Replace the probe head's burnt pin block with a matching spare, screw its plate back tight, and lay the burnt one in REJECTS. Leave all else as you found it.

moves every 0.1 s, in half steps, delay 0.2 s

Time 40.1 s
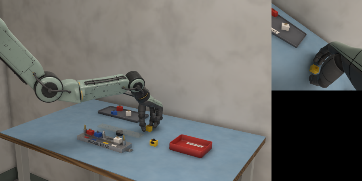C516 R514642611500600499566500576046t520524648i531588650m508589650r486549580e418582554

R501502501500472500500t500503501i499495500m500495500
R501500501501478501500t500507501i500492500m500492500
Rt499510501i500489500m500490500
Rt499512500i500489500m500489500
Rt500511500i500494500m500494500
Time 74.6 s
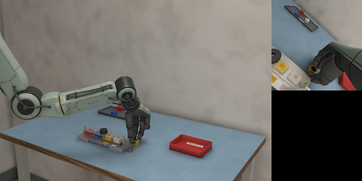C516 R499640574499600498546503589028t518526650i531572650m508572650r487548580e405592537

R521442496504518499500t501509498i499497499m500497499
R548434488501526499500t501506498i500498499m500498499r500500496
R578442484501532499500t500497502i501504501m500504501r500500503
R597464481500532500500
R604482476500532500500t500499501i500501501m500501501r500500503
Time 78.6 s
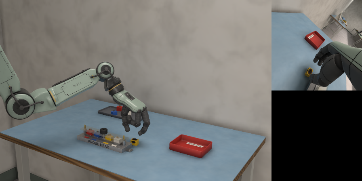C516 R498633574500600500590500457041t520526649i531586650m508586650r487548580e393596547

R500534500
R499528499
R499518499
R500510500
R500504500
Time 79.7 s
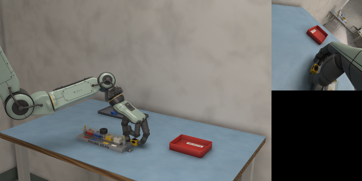C516 R498643574499600501589501455038t520527649i531585650m508584650r487548580e392596547

R500500500t500504500i500496500m500495500
Ri500496500
R500500500t500501499i500499500m500499499
R500496500t500507498i500498499m500497498r500501498
R500488500t501513496i499496498m500494497r500500496
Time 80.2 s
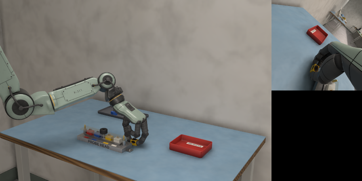C516 R498643574499600501589501455025t520533649i531578650m508578651r487548580e393596547

R500474500t501515496i499494498m500493497
R507454499r500500496
R520438497500498500500m499493498r500500497
R549436490500496500500r500500497
R578446484r500501497
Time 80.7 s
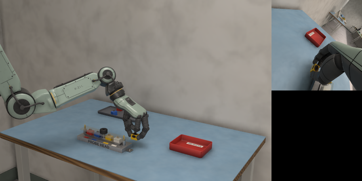C516 R499635574500600501589501455023t520535648i530578649m508577649r487548575e394595547

R595464481499496501500
R602480479r500501497
R604492479499496499500
R602496479500496497500t500513497r500501497
R597498481
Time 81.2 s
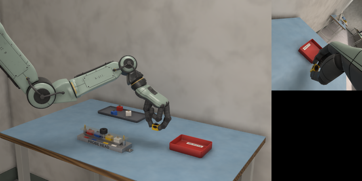C516 R522625569498600500591501458023t520535648i530578649m508577650r487549571e412586550

R592500481500498497500
R580504484500496497500r500502498
R566510487
R548516491500496497500
R527520495
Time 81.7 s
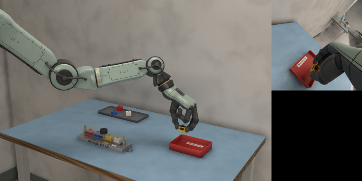C516 R547625564498600500592501461023t520535648i530578649m508577650r486551568e434570551

R511518500
hold
R499502501501500499500
hold
hold
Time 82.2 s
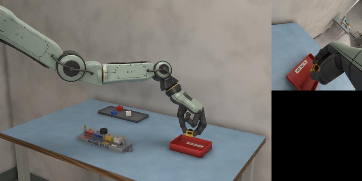C516 R553629563499600500593501462023t520535648i530578649m508577650r486552567e440562551

R500516492
R501532484
R501540487
R501538493
R500534497
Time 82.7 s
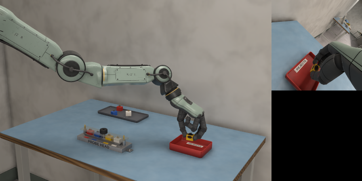C516 R553633561499600500593501462023t520535648i530578649m508577650r486552567e441562550

R500528500
R499520501
R499510501
R500504500
hold
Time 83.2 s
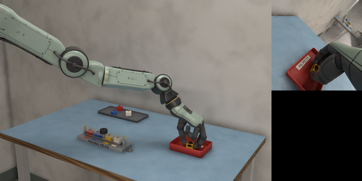C516 R553641561499600500593501462023t520535648i530578649m508577650r486552567e443558550

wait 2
Rt499506499i500497500m500496499
R500502500t499500500i500499500m500499500
R500500500t500499500i500501500m500501500
hold
R499498501t501500500i500502500m500501500
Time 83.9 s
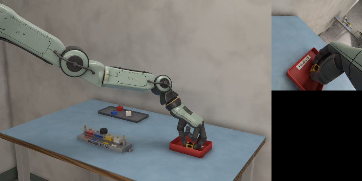C516 R553642561499600500593501462024t520534648i531578650m508577650r486552567e444557550

R499496501t500499500i500502500m500501500
R500494500t500495500i500505500m500506500r500500501
R500492500t500494500i500506500m500507500r500498505
R500480500t500495500i500504500r500498506
R500466500i500502500r500499506
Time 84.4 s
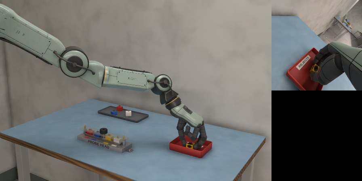C516 R553641561499600500593501462029t520532649i531581650m508580650r486552567e444558550

R500444500r500499507
R496424499r500499506
R489416497r500498505
R477422495
R463446492
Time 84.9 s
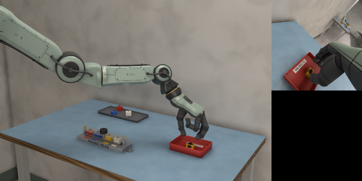C516 R553629561500600500593500462039t520527648i531585650m508586650r487549577e440563549

R452474489
R455494489
R467500490
R483502495
hold
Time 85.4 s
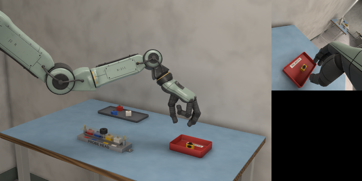C516 R543616559500600500593500462039t520527649i531585650m508586650r487548579e431573547

hold
R499498501
hold
hold
hold
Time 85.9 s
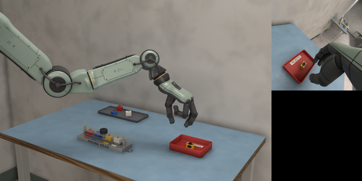C516 R541617558500600500593501462039t520527649i531585650m508586650r487548579e429575547

hold
hold
hold
hold
hold
